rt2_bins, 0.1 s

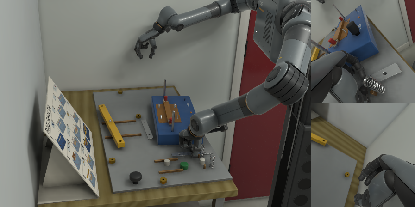R 559 -401 209, 0 0 -100, 100 -1 0, 30, tips 16 24 123, 26 70 125, 6 69 125, -13 40 67. L 388 163 13, -1 1 -100, -31 95 1, 7, tips 17 -29 108, 25 -60 110, 6 -44 67, -13 -40 59. Base. Camera 591 1430 840, -4 -90 -44, -100 3 3

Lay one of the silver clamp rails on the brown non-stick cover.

0 128 128 128 128 128 128 177 128 128 128 128 128 128 128 128 128 128 128 128 128 128 138 128 128 127 255 128 128 128 128 128 128 128 128 127 128 128 127 128 128 128
